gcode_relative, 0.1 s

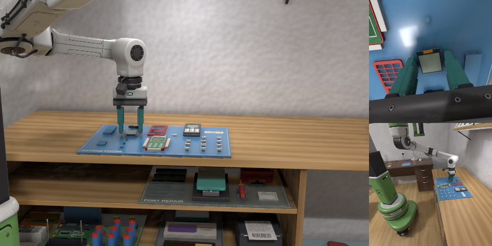R 751 139 25, 0 0 -100, -37 93 0, 45. Base. Camera -453 -466 366, 91 33 -23, 34 -94 1

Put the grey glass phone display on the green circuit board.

G91 G1 X0.0 Y0.0 Z0.0 A0.0 B0.0 C0.0 S42.4
